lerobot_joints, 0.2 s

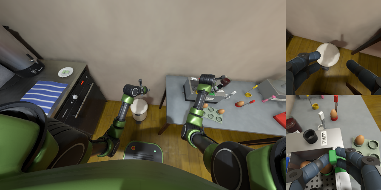R joints 15 20 99 -25 -65 148, 616 -506 194, -1 -72 -69, -100 2 -1, 7, tips 0 -13 145, 12 11 146, -12 11 147. L joints -15 1 118 24 -74 106, 567 77 129, 55 10 -83, 18 -98 0, 46, tips 0 32 145, 12 -31 146, -12 -31 146. Torso joints 617. Base. Camera 102 7 808, 52 7 -85, 12 -99 0
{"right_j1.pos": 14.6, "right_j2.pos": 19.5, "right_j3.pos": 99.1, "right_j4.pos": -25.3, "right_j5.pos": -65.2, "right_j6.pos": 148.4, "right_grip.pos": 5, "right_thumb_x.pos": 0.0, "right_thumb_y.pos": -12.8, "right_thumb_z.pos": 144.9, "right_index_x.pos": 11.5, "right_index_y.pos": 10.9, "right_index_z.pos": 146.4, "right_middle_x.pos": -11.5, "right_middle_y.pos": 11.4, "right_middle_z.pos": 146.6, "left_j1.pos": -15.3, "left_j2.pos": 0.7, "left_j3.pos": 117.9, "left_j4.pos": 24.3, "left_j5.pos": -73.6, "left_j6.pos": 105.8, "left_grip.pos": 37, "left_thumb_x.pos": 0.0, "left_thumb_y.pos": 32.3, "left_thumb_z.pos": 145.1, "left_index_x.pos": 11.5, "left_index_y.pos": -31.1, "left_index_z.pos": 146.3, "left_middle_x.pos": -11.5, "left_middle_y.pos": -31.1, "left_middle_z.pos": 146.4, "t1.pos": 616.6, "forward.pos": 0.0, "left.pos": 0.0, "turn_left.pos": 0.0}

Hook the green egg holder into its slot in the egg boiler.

{"right_j1.pos": 14.6, "right_j2.pos": 18.4, "right_j3.pos": 97.2, "right_j4.pos": -25.9, "right_j5.pos": -62.4, "right_j6.pos": 149.8, "right_grip.pos": 0, "right_thumb_x.pos": 0.0, "right_thumb_y.pos": -0.1, "right_thumb_z.pos": 139.5, "right_index_x.pos": 11.5, "right_index_y.pos": 0.7, "right_index_z.pos": 142.1, "right_middle_x.pos": -11.5, "right_middle_y.pos": 1.1, "right_middle_z.pos": 142.7, "left_j1.pos": -15.3, "left_j2.pos": 0.7, "left_j3.pos": 117.8, "left_j4.pos": 24.3, "left_j5.pos": -73.5, "left_j6.pos": 105.8, "left_grip.pos": 37, "left_thumb_x.pos": 0.0, "left_thumb_y.pos": 32.4, "left_thumb_z.pos": 145.1, "left_index_x.pos": 11.5, "left_index_y.pos": -31.3, "left_index_z.pos": 146.3, "left_middle_x.pos": -11.5, "left_middle_y.pos": -31.3, "left_middle_z.pos": 146.4, "t1.pos": 616.7, "forward.pos": 0.0, "left.pos": 0.0, "turn_left.pos": 0.0}
